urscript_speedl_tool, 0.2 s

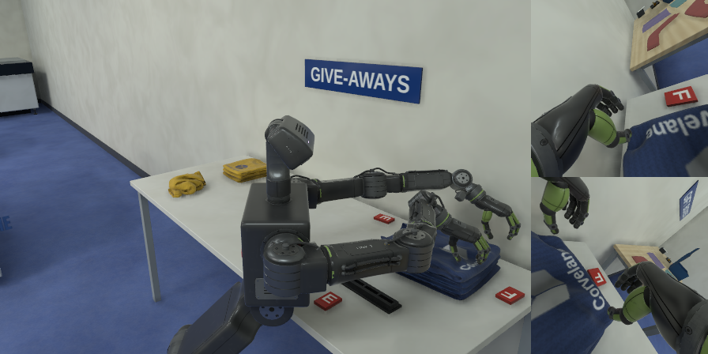R 595 692 1156, 23 97 -8, 90 -24 -36, 40, tips 15 15 124, 21 69 125, 4 72 125, -12 72 122, -28 73 109. L 755 693 1288, 20 97 -15, -80 25 55, 41, tips 16 -16 124, 21 -71 125, 4 -73 125, -13 -72 122, -28 -73 109. Base. Camera 828, -1 34 94, 100 3 0

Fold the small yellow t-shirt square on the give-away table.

speedl(in_tool([0.002, 0.003, -0.103, 0.00, 0.00, 0.00]), a=5) # right
rq_move(130) # right
set_thumb([0.000, -0.020, 0.002]) # right
set_index([0.000, 0.021, 0.002]) # right
set_middle([0.000, 0.014, 0.002]) # right
set_ring([-0.001, 0.021, 0.000]) # right
set_little([0.000, 0.021, 0.000]) # right
speedl(in_tool([0.001, -0.004, -0.103, 0.00, 0.00, 0.00]), a=5) # left
rq_move(126) # left
set_thumb([-0.003, 0.018, 0.003]) # left
set_index([0.000, -0.043, 0.003]) # left
set_middle([0.000, -0.033, 0.003]) # left
set_ring([0.000, -0.034, 0.002]) # left
set_little([0.000, -0.033, 0.002]) # left
set_base([0.000, 0.000, 0.00])
